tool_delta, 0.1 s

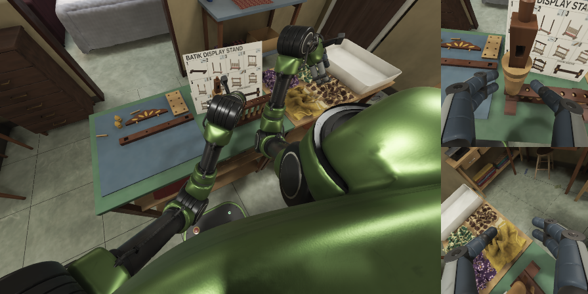R 400 355 520, 75 65 -6, -27 23 -94, 58, tips 0 -38 145, 12 37 147, -12 37 147. L -2 431 444, -34 63 69, 90 1 44, 53, tips 0 35 145, 12 -34 147, -12 -34 146. Base. Head -26 61. Camera 673, 0 88 48, 100 0 0

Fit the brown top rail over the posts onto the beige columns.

R500500500500500500501t500499500i500500500m500500500 L495491468494508518511t500506500i500495500m500495500 B500500500 E500500
